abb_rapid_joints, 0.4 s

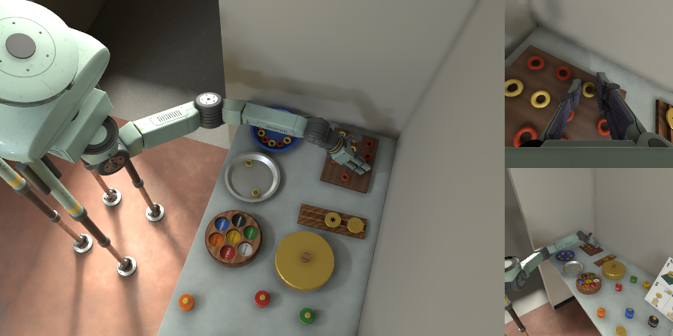R joints -61 77 73 64 121 55 -35, 955 371 46, 70 17 -70, 44 -87 23, 26. Torso joints 618. Base. Camera 883 -435 1473, -17 41 -90, 92 39 1
MoveAbsJ [-61.0,77.5,72.6,64.0,120.5,55.1,-34.7], vmax, fine, tool0;
g_MoveTo 25.8;
Set_torso [618.3];
Set_base [0.0,0.0,0.0];

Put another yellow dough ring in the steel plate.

MoveAbsJ [-72.1,76.1,72.5,82.4,116.9,61.0,-33.3], vmax, fine, tool0;
g_MoveTo 25.6;
